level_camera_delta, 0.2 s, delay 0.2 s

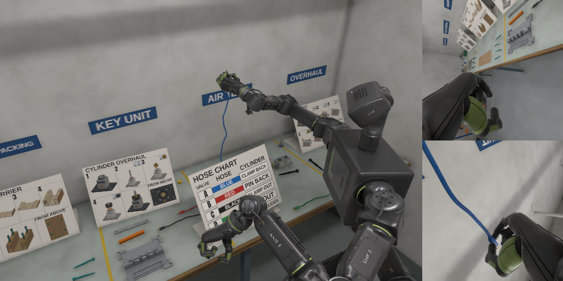R 53 416 1264, -6 -46 89, -100 0 -7, 1, tips 18 37 106, 19 60 107, 6 46 63, -10 44 55, -22 42 51. L -28 759 526, -14 87 -48, 93 -5 -35, 12, tips 17 -28 106, 17 -66 107, 6 -44 74, -10 -40 66, -21 -39 60. Base. Camera 1055, -2 52 85, 100 5 0

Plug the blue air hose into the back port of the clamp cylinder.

R487493429500480500499t502509495i502491496m500500500r500500500l500500500 L520499497504504498501t500500500i500500500m500500500r500500500l500500500 B500500500
